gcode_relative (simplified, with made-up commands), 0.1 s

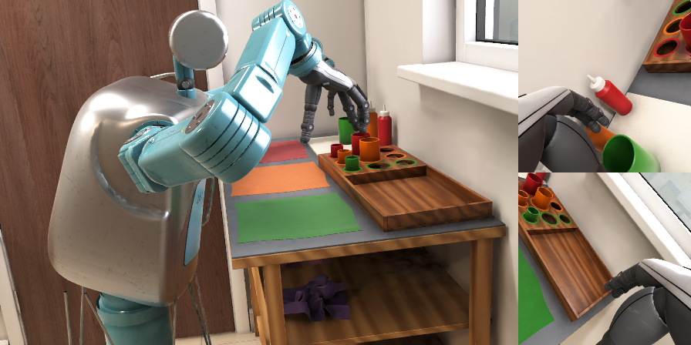R 480 -180 218, 0 0 -100, 87 50 0, 96, tips 15 -12 123, 21 106 124, 4 106 125. L 580 568 111, 0 0 -100, -95 31 0, 72, tips 15 -3 124, 21 -90 126, 4 -91 126. Base. Camera 405 -1194 442, -6 96 -28, 100 4 -9

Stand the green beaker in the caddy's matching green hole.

T2 G91 G1 X0.1 Y-0.1 Z-1.1 A0.0 B0.0 C-1.0 S72.4
